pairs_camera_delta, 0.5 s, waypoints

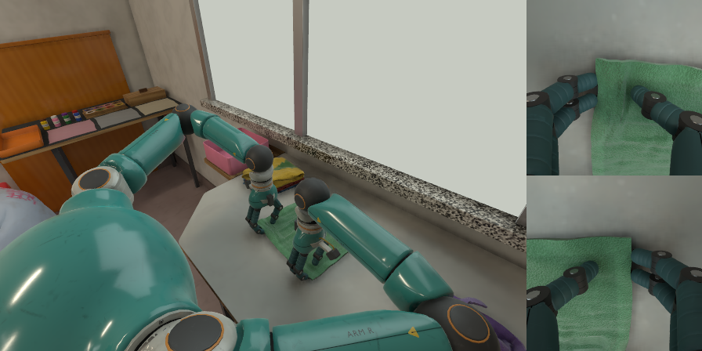R 117 232 676, 7 82 57, -78 40 -48, 32, tips 0 -25 145, 12 25 146, -12 25 147. L 9 150 815, 8 82 56, 81 -38 44, 33, tips 0 25 145, 12 -24 147, -12 -25 147. Base. Camera 598, -8 -83 -56

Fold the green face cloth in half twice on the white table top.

R: position x=+5 y=-2 z=+4 rotation rx=-0.1 ry=+0.0 rz=+0.1 grip=-22 thumb thumb_x=+0 thumb_y=+12 thumb_z=-3 index index_x=+0 index_y=-10 index_z=-2 middle middle_x=+0 middle_y=-11 middle_z=-2 | L: position x=+6 y=-2 z=+3 rotation rx=-0.1 ry=-0.1 rz=+0.1 grip=-21 thumb thumb_x=+0 thumb_y=-12 thumb_z=-2 index index_x=+0 index_y=+10 index_z=-2 middle middle_x=+0 middle_y=+11 middle_z=-2
